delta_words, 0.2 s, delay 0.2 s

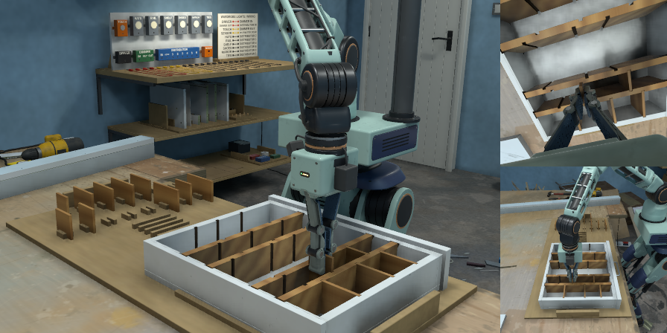R 116 396 883, 0 100 0, 71 0 71, 5. Base. Camera 1268, 0 26 96, 100 -1 0

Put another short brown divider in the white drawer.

R down 25 tipaway 0 close 5 B500500500
